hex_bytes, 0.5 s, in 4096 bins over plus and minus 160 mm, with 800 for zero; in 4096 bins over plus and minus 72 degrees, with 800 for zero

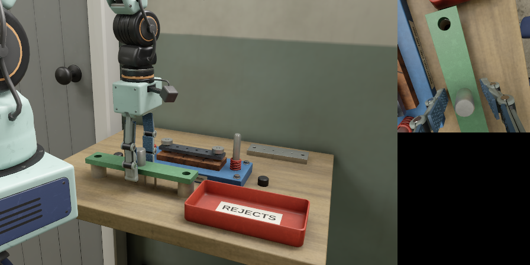R -115 309 702, 0 100 0, -36 0 -93, 60. Base. Camera 355, 1 31 95, 100 -3 0

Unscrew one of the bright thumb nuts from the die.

8018077A780080080090E800800800
